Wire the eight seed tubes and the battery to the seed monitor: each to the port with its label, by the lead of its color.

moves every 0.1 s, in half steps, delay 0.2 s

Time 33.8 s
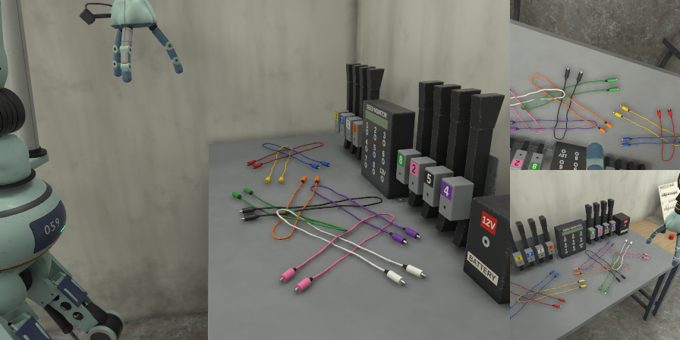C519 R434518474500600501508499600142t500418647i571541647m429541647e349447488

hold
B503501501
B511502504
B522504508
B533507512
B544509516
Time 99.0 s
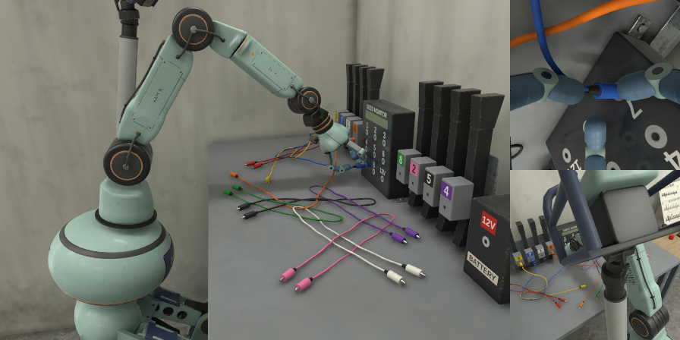C519 R564598532559581507580441508036t500476632i523514631m477514631e457498514

R494468498t500505500
R496480498t500507499
Rt500506499
R500498500
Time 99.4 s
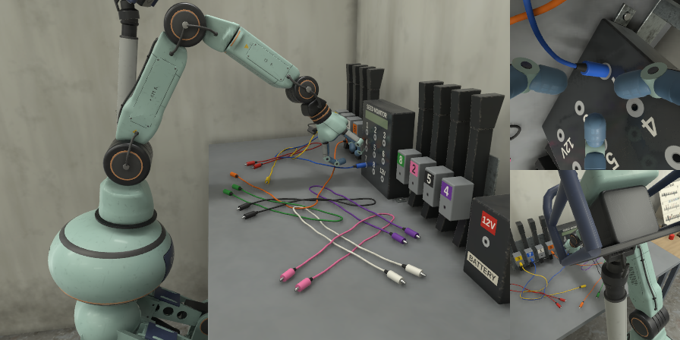C519 R562591532559581507580441508036t500472633i521512633m479512632e453495513

hold
hold
Rt500517503
Rt500523501
Rt500528491
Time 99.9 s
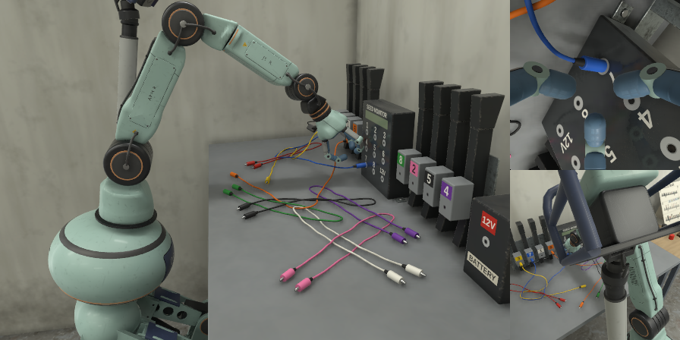C519 R562591532559581507580441508032t500476633i521512633m479512632e453495513

Rt500530477
Rt500528473
Rt500521478
hold
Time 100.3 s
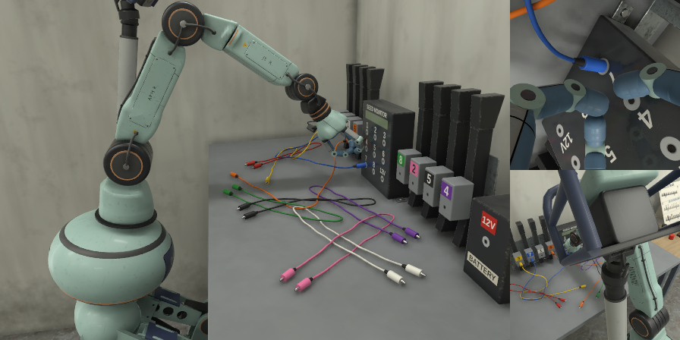C519 R562591532559581507580441508025t500513620i521512633m479512632e453495513

hold
hold
R470494500500498502500
R442488499500494502500
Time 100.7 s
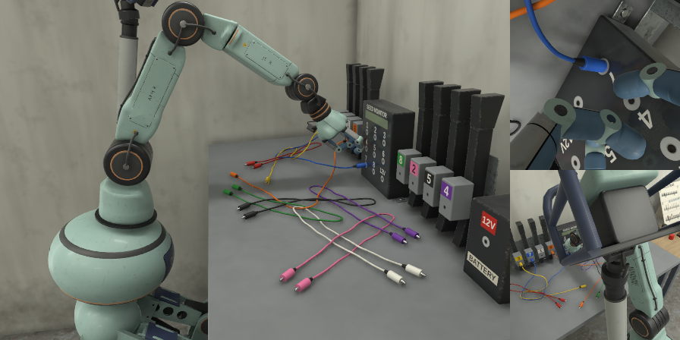C519 R562591532559581507580441508035t500528603i521512633m479512632e453495513

R442484499500480502500
R458486501498466504500
R466482507498452506500
R464472517498442506500
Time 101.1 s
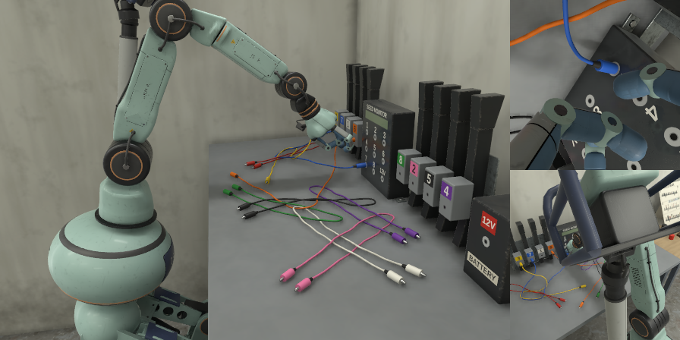C519 R551588532556582514579442520036t500529603i521512633m479512632e444491511

R462470525498438504500
R461472531498436504500
R461480533498434506500
R459488533496434506500
